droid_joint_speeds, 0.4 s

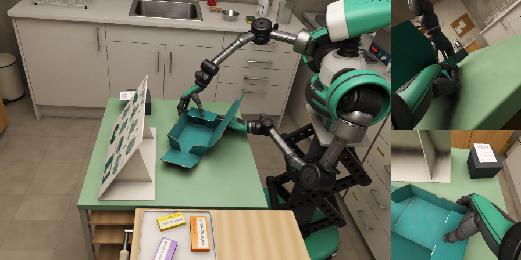R joints 99 33 -111 84 84 -46 80, 582 -62 870, -22 46 -86, 91 -22 -35, 87, tips 17 -3 125, 21 99 126, 4 98 126, -13 99 122, -28 97 106. L joints 18 19 -67 104 -53 -56 78, 442 -71 793, 61 -14 -78, -76 17 -63, 0, tips 33 -78 94, 29 -110 121, 5 -40 63, -10 -37 59, -22 -37 54. Torso joints 256. Base. Camera 572 1133 1683, -1 -80 -60, -99 -5 9

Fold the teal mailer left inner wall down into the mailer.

[0.01, 0.00, 0.00, 0.06, -0.01, -0.04, 0.00, 0.09, -0.003, -0.003, -0.002, 0.000, 0.000, 0.000, 0.000, 0.000, 0.000, 0.000, 0.000, 0.000, 0.000, 0.000, 0.000, 0.03, -0.03, 0.02, -0.05, 0.03, 0.03, -0.01, 1.00, 0.000, 0.000, 0.000, 0.000, 0.000, 0.000, 0.000, 0.000, 0.000, 0.000, 0.000, 0.000, 0.000, 0.000, 0.000, 0.000, 0.000, 0.000, 0.000]
